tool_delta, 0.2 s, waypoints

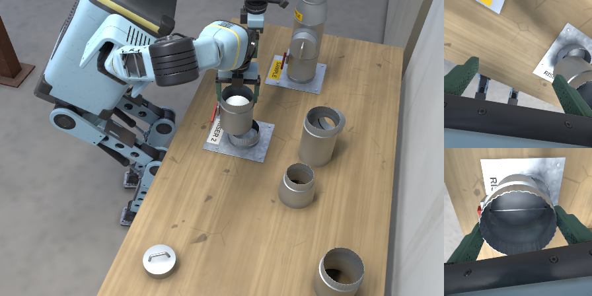R 52 992 1047, 0 100 0, 100 0 -8, 98. L 104 925 1227, 0 100 0, -2 0 -100, 110. Base. Camera 1160, 0 76 65, 100 -1 0

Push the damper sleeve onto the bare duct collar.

R499504500500500500487 L500500500 B500500500
